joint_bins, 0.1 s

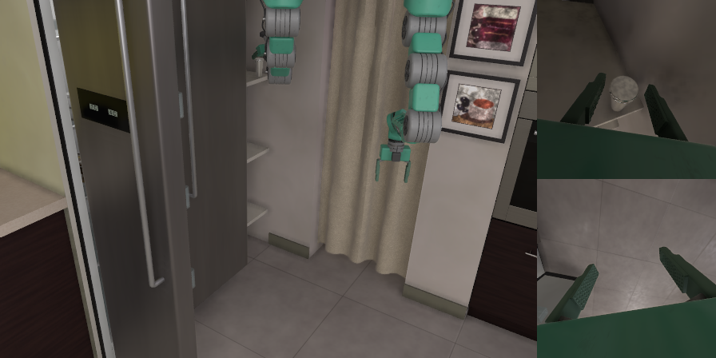R joints -15 -48 10 117 151 96 151, 166 -194 870, -1 -1 -100, 27 -96 1, 104. L joints 21 34 6 65 133 59 19, 704 601 1195, 60 65 -47, 73 -68 0, 65. Torso joints 497. Base. Camera -1598 -318 1683, 84 31 -44, 36 -93 2

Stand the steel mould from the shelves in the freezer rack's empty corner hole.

128 128 128 128 128 128 128 255 128 130 126 125 127 125 131 153 128 128 128 128
